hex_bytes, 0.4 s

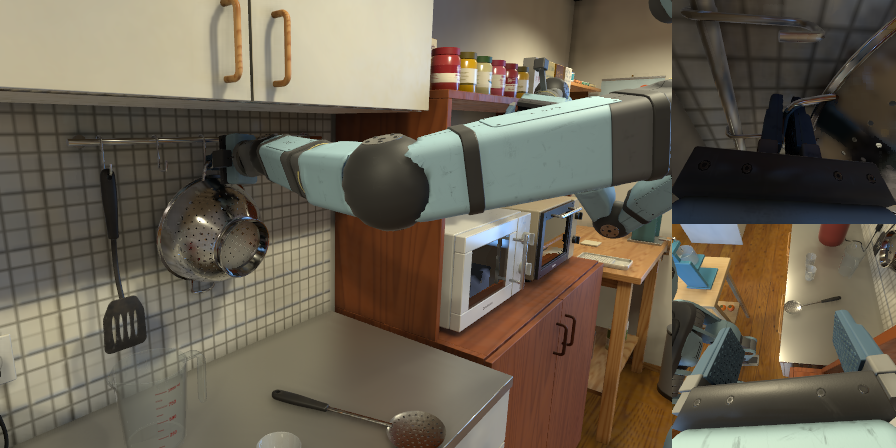R 425 -5 1019, -54 42 -73, -83 -15 53, 94. L -249 76 959, -75 13 65, 3 99 -17, 8. Camera 541, 0 21 98, 100 -1 0

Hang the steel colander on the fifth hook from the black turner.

8008008008008008000008067DE7F0800800800FFF
